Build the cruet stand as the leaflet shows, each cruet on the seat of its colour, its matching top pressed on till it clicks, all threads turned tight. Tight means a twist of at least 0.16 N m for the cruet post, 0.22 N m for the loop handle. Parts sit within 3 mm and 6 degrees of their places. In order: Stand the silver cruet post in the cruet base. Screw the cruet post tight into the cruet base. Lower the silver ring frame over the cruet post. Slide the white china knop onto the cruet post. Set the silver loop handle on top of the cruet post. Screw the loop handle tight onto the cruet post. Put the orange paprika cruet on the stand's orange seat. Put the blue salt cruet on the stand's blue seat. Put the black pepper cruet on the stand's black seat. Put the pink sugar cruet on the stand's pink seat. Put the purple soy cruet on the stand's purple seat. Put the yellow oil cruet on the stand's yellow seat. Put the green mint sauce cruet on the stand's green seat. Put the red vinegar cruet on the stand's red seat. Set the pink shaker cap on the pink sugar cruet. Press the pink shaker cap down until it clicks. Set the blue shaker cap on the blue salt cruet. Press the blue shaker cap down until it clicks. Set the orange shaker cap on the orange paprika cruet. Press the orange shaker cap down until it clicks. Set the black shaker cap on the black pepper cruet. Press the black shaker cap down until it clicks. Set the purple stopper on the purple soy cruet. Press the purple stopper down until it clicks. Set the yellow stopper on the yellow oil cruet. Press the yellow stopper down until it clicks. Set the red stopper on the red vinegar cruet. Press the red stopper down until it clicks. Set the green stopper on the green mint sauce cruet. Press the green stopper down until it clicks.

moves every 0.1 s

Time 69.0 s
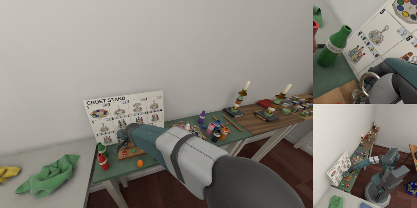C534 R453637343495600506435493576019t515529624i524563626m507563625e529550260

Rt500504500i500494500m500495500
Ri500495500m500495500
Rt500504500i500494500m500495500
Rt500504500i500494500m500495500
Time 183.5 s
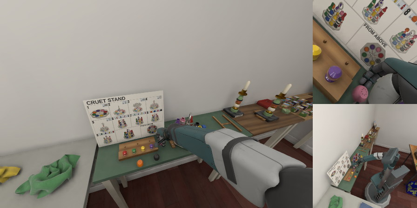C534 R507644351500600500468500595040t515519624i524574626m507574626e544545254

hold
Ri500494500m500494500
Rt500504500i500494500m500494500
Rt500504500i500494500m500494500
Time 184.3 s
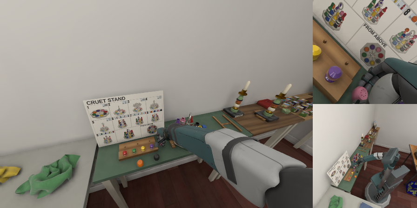C534 R507644351500600500468500595026t515524624i524565625m506565625e544545254

Rt501513497m500495498
R501495500
R501486501
R504474506500501500500m500494498
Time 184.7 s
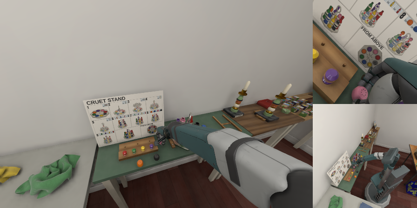C534 R508640351500600500468500595025t515525624i524565625m506566625e545545252

R509465512500503500500
R515460518500504500500
R520459522500506500500
R524460524500507500500
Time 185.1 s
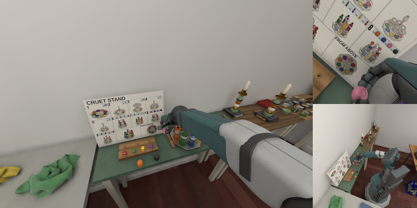C534 R514623359500600500475500597025t515525624i524565625m506566625e547544250

R529462524500507500500
R534466523500507500500t501513497i499494498
R538472523500508500500t501514497i499493498
R541481522500509500500t501515496m500493498
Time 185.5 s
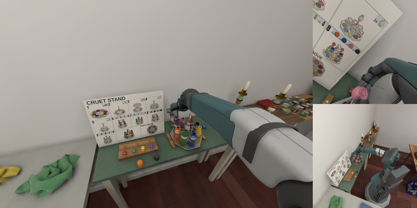C534 R528609369500600500486500599025t515525624i524565625m506566625e548545254

R541492522500509500500t501516496i499492498
R537502521500507500500t501517496m500492498
R530511520500505499500i498492498
R521517515501504500500
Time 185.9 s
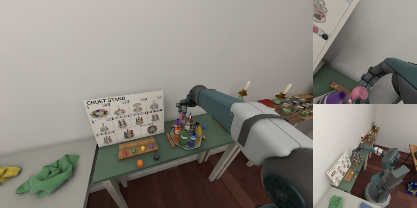C534 R542611378500600499496501600025t515526624i524565625m507566626e550547261

R512519509
R506514503
R503507501
R501501500500500500500
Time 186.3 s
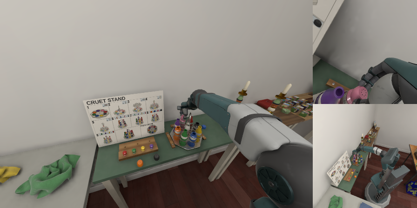C534 R544616379500600500498500600025t515526624i524565625m507566626e551548263

hold
hold
R500501500500497498500
R500502501501495497500
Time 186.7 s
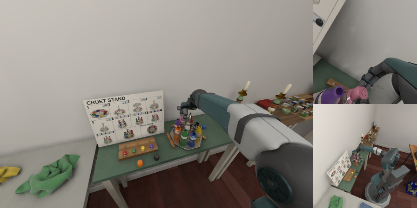C534 R544616379502600500495500600025t515526624i524565625m507566626e551548263

R500502501501497498500
hold
hold
R500499500
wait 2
R500501500
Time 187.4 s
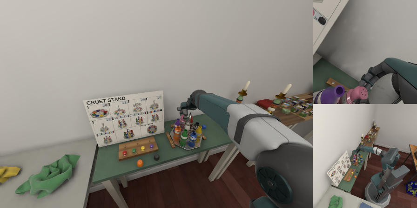C534 R544617380503600501493499600025t515526624i524565625m507566626e551548264

R500502500
R500503500
R500504500
R500504500
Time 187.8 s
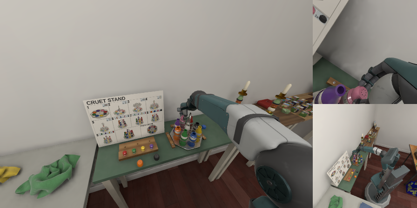C534 R544618380503600501493499600025t515526624i524565625m507566626e551548264

R500504500
R500503500
hold
hold
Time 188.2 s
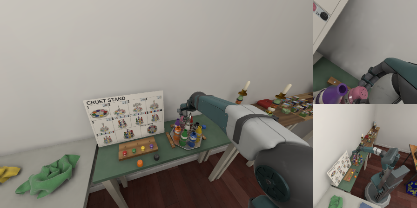C534 R544619380503600501493499600025t515526624i524565625m507566626e551548264

hold
Rt501508498i499496499m500496498
Rt500501500i500499500m500499500
Rt500498500i500502500m500502500
Rt500496500i500504500m500504500
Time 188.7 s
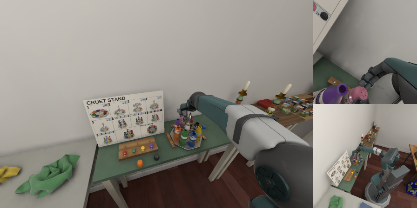C534 R544619380503600501493499600029t515524624i524567626m507567626e551548264

Rt500495500i500507500m500507500
hold
Rt500499500i500503500m500503500
Rt500501500
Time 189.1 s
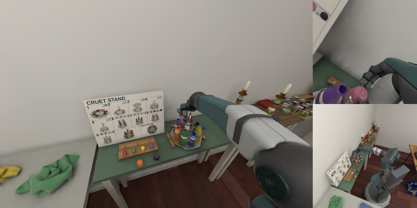C534 R544619380503600501493499600038t515520624i524573626m507573626e551548264

R500497500
R500492500500501501500
R500489499499502501500m500499500
R500487499499503502500
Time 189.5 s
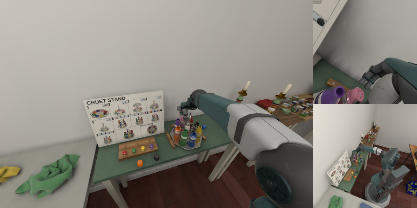C534 R544616379502600500495500600037t515521624i524572626m507573626e551548264

R500490499500503502500
R500495500
hold
hold
hold
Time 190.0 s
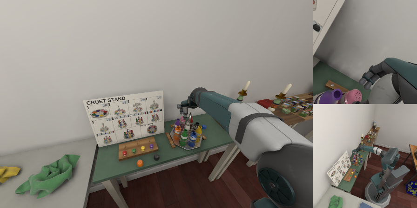C534 R544614379500600500497500600036t515521624i524572626m507572626e551548263

Rt500505500i500494500m500494500
hold
Rt500505500i500494500m500494500
Rt500504500i500494500m500494500
